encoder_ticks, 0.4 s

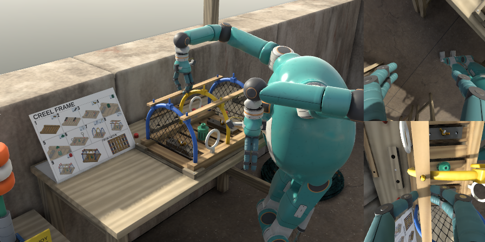R joints 103 65 -77 94 106 -92 -85, 487 -214 249, -2 1 -100, -72 70 3, 22, tips 0 -20 145, 12 19 146, -12 19 146. L joints 85 122 -65 130 -66 88 -69, 269 414 265, 0 1 -100, -16 -99 -1, 110, tips 0 65 145, 12 -63 146, -12 -63 147. Torso joints 476. Base. Camera 491 1551 955, 0 -90 -44, -100 0 0
3216,2790,1169,3112,3251,997,1081,22,0,-20,145,12,19,146,-12,19,146,3017,3438,1308,3530,1299,3050,1263,110,0,65,145,12,-63,146,-12,-63,147,476,0,0,2048

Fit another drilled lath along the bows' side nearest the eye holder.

3230,2791,1179,3103,3261,976,1079,43,0,-35,145,12,32,146,-12,33,146,3018,3440,1308,3531,1300,3050,1262,110,0,65,146,12,-63,146,-12,-63,146,476,0,0,2048
